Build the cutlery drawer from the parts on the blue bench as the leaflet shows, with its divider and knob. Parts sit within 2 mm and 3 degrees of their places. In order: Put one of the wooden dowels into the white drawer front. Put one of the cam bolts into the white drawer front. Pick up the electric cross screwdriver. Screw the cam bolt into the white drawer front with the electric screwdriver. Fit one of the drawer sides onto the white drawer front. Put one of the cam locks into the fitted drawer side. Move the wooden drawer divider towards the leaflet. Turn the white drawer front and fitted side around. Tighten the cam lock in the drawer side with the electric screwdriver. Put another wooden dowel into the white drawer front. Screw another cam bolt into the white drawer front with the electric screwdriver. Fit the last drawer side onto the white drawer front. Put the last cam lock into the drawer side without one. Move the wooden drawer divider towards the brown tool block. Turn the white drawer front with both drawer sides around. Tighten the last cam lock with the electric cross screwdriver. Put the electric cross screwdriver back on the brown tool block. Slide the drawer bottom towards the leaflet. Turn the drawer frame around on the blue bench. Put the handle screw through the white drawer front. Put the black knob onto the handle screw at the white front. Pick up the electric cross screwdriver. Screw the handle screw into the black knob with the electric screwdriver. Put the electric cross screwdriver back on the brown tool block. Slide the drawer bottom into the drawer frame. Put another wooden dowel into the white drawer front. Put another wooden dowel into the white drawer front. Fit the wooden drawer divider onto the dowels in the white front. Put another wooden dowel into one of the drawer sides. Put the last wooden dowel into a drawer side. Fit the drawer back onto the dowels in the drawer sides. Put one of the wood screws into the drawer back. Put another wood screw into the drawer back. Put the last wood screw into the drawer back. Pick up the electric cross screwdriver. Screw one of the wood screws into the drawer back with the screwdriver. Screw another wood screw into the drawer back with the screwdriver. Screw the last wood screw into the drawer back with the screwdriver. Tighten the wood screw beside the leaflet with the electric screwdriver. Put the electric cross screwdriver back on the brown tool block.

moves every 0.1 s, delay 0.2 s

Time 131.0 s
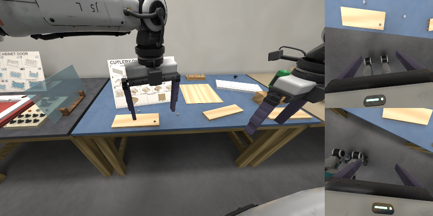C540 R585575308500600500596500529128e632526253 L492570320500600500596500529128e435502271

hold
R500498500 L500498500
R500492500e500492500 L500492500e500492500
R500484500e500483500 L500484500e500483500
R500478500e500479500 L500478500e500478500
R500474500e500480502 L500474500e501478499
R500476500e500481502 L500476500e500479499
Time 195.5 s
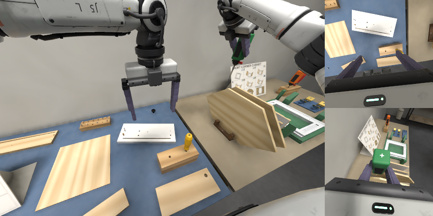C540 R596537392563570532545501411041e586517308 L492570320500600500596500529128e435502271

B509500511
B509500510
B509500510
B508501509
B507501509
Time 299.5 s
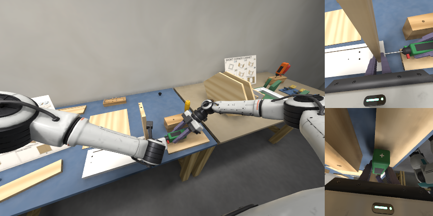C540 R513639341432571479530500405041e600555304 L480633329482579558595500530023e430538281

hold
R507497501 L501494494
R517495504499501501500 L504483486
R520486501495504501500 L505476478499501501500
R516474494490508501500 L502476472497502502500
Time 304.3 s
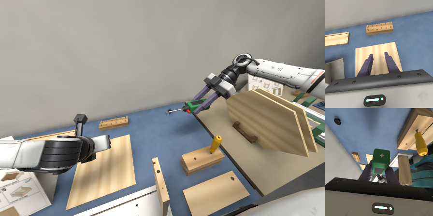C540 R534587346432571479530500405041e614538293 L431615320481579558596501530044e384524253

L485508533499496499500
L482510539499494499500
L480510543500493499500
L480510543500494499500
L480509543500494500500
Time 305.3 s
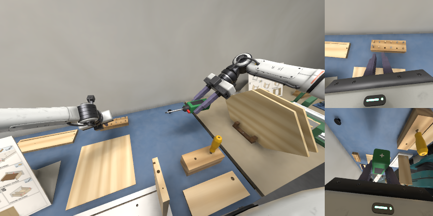C540 R534587346432571479530500405041e614538293 L413624359472581551588500548020e398535269

L494502512501498500500
L498501504
hold
hold
hold
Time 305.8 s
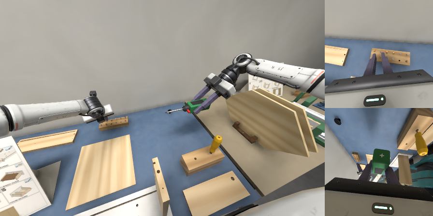C540 R534586346432571479530500405041e614538293 L409626368469581550585500552020e403539272

hold
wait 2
L498508503500501500500
L496517505
L497518504
L498512502
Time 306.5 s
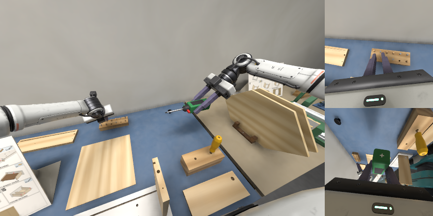C540 R534587346432571479530500405041e614538293 L408628369470581550586500552020e404542273

L499510501
L500509501
hold
hold
hold
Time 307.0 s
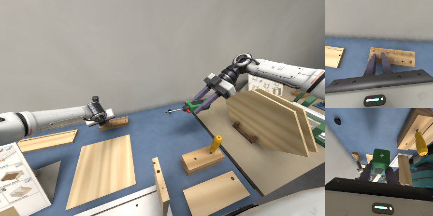C540 R534587346432571479530500405041e614538293 L408635370470581550586500552020e405546273

L500500500500500500480
hold
hold
hold
hold
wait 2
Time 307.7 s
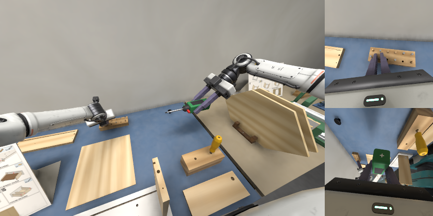C540 R534587346432571479530500405041e614538293 L408635370470581550586500552007e405546273

hold
hold
hold
L500500499
hold
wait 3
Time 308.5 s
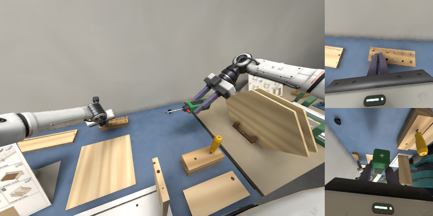C540 R534587346432571479530500405041e614538293 L408635370470581550586500551006e405546273

hold
hold
L500492499
L500483499
L500480500
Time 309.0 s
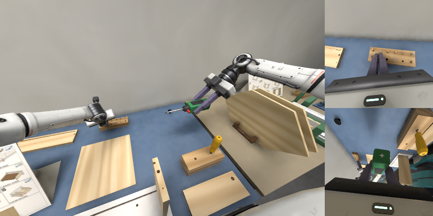C540 R534587346432571479530500405041e614538293 L408634370470581550586500552006e405545273

L500483498
L501490487499496500500
L504497474498491499500
L506500460498487498500
L507500452498484497500
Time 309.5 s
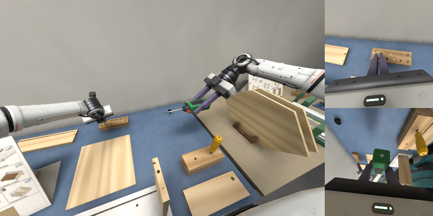C540 R534587346432570479530500405041e614538293 L408627366468581548583500555006e402540272

L507501448497483497500e490485491
L508501447496483497500
L508501447497482497500
L508501446497482498500
L508501446497482499500
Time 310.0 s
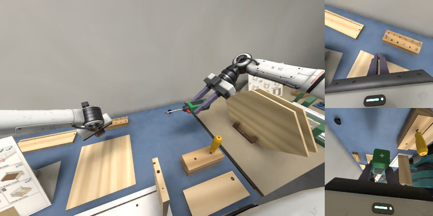C540 R534587346432570479530500405041e614538293 L412627336459585533561498579006e395532266

L509501447498482499500
L508501447498481500500
L508500446498482500500
L509500446498482501500e500499500
L509500447498482502500e502500502
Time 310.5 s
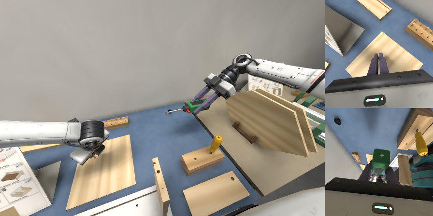C540 R534587346432570479530500405041e614538293 L417627307452586516531500595006e392531264

L509500447498482502500e501504502
L509501446499482502500e501507502
L509501446499482503500e503508504
L509500446499482503500e503508504
L509499447499482504500e506509506
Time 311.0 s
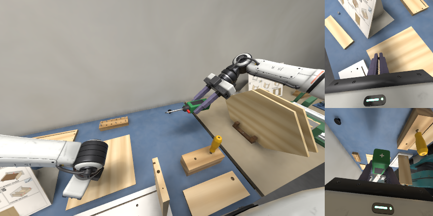C540 R534587346432571479530500405041e614538293 L421627278447585498498501600006e393533265

L508500449499483504500
L507500459499486503500
L505499470500490502500
L503499484500495502500
hold
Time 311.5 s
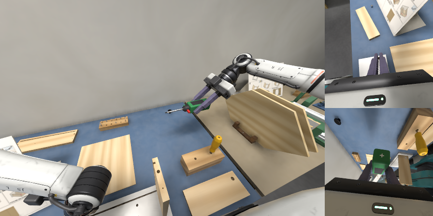C540 R534587346432571479530500405041e614538293 L425626254444581483471500596006e395538267

hold
hold
hold
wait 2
L502510502500500499500
L503518503
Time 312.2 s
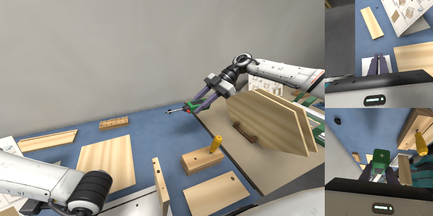C540 R534586346432571479530500405041e614538293 L425626253444581482470500595006e396539267

L503518503
L503514502
L501510501
L500507500
L500504500
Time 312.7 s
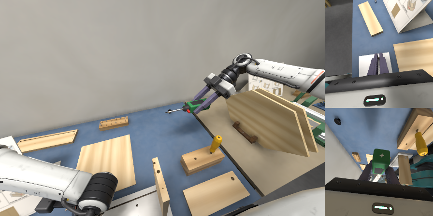C540 R534587346432571479530500405041e614538293 L426634254444581482470501595006e398544269

hold
hold
L501504500501500499500
L500506499501500499500
L500509499500500498500
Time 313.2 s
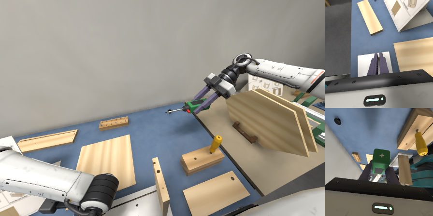C540 R534587346432571479530500405041e614538293 L426636254444581482470500595006e398545269

L500511499500499497500
L501513499
L501513499
L500511499
hold
